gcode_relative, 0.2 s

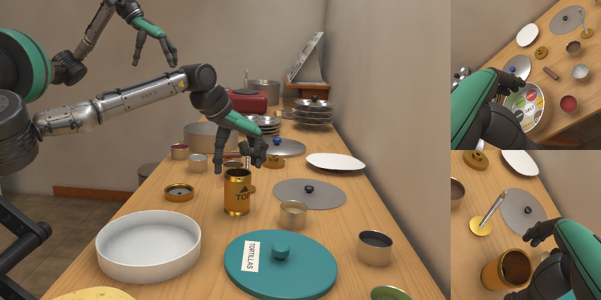R 655 77 113, 1 0 -100, 81 59 1, 80, tips 15 -1 124, 24 94 126, 6 94 125, -10 40 66, -22 39 59. L 358 426 296, 0 0 -100, -100 0 0, 96, tips 15 12 123, 21 -106 124, 4 -106 125, -13 -107 122, -28 -104 102. Base. Camera 712 -647 384, -11 94 -31, 99 12 2

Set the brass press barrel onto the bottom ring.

T1 G91 G1 X-0.1 Y-0.2 Z-15.1
